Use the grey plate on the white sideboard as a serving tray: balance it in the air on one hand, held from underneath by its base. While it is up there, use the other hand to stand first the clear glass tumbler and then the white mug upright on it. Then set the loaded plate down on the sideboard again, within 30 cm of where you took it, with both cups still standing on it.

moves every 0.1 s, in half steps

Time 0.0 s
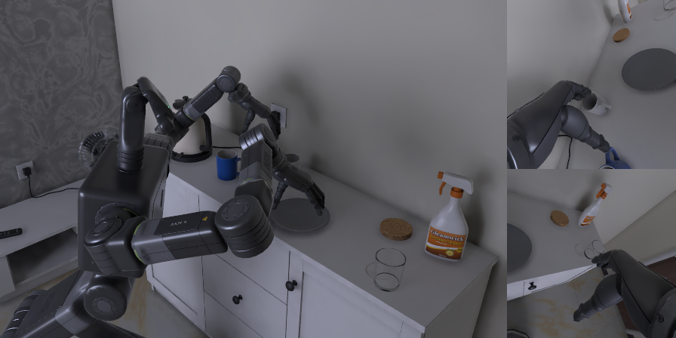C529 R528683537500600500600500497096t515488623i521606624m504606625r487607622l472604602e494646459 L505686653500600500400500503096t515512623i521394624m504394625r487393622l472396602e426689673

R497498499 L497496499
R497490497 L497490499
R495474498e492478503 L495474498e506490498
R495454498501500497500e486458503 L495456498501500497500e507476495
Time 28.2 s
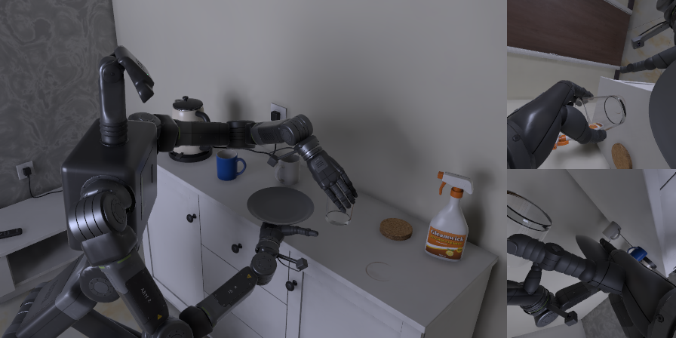C529 R522692562512415551527552581096t622501532i534647592m505657598r477648593l451623584e449729467 L556686554554583512478501597070t517493625i521407628m504409625r487410621l472408608e488674631

R522496526502510499500 L420476556t497480498
R526494531503510501500 L418490555501496502500
R528496530501512502500 L420494554
R528496530500512500500 L419498552501496502500
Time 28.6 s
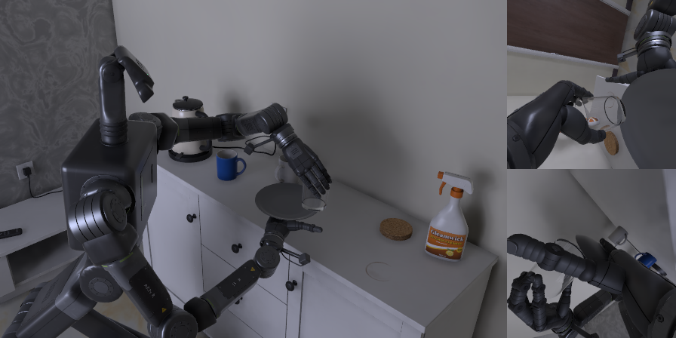C529 R528692568516415550532552579096t622501532i534647592m505657598r477648593l451623584e451729475 L540683565554583513475501597070t516493625i521407628m504409625r487410621l472408608e478674645

R525496527500510500500 L425496546
R517494519500508500500 L442496533500498500500
R510494511501506502500 L463496522
R504496505 L482498509
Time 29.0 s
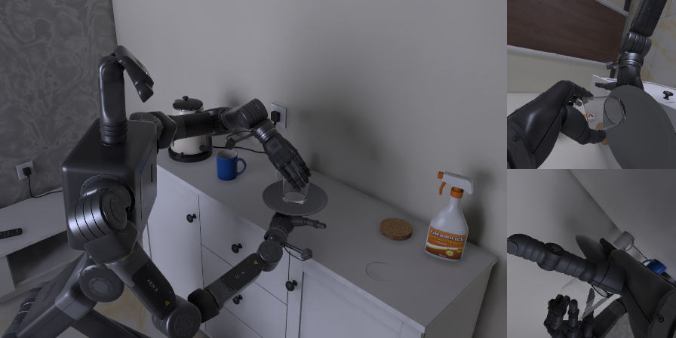C529 R532692573519415549537553577096t622501532i534647592m505657598r477648593l451623584e452729481 L528684573554583514474501596070t516493625i521407628m504409625r487410621l472408608e469673654

hold
R499496498502500499500
hold
hold
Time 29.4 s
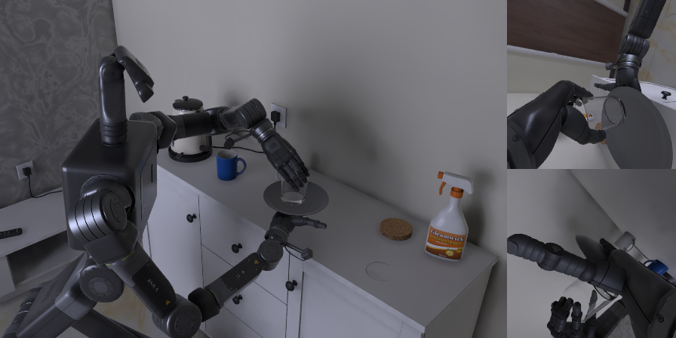C529 R533692573519415549537552577096t622501532i534647592m505657598r477648593l451623584e452729482 L527684574553583514474501596070t516493625i521407628m504409625r487410621l472408608e468673655

Lt497480498i499500500r501502500
R497496497
R496496495 L498494494
R496494495
hold
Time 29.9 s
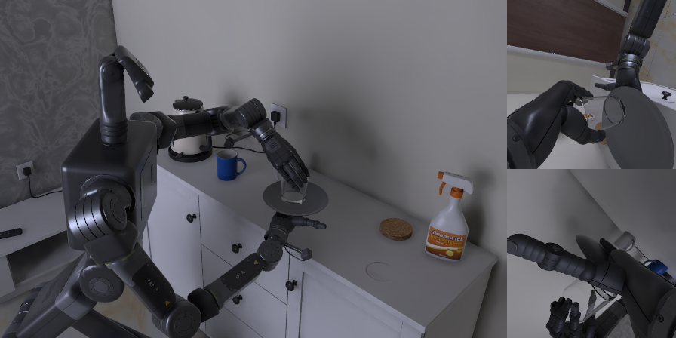C529 R532692573519415549537552577096t622501532i534647592m505657598r477648593l451623584e452729482 L527683573553583514474501596070t515493625i520406628m504408625r488409621l472408608e469673654

hold
hold
L497500499
L496506499
L494516500
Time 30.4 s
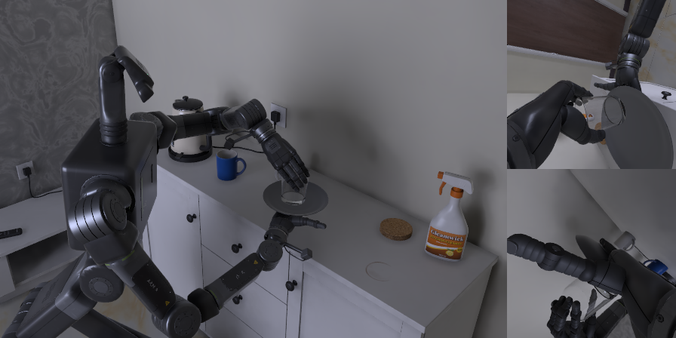C529 R532692573519415549537552577096t622501532i534647592m505657598r477648593l451623584e452729482 L527684574553583514474501596070t515493625i520406628m504408625r488409621l472408608e468673655

L494524500
L494528500
L496524499
L496518499i500501500m501513499r500504501
